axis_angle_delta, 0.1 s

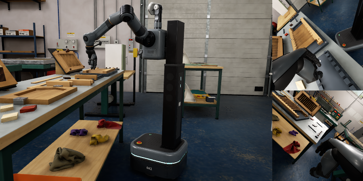R 402 -482 994, 0 1 -100, 87 50 1, 52, tips 17 12 124, 27 81 125, 6 81 125, -16 81 121. L 391 449 934, -13 32 -94, -37 86 35, 14, tips 17 -31 123, 25 -62 125, 6 -62 124, -13 -40 66. Base. Camera -727 1844 1051, 46 -87 -17, -88 -47 2

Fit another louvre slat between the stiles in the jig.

right position: 0.0 0.0 0.0; gripper: 5.2; thumb: 0.0 -0.1 0.0; index: 0.0 0.1 0.0; middle: 0.0 0.1 0.0; ring: 0.0 0.0 0.0
left position: -2.3 5.0 -0.1; rotation: -0.95 -0.33 0.00 2.9; gripper: 1.4; thumb: 0.0 0.0 0.0; index: 0.0 0.0 0.0; middle: 0.0 0.0 -0.1; ring: 0.0 0.0 0.0
base: 0.0 0.0 0.0
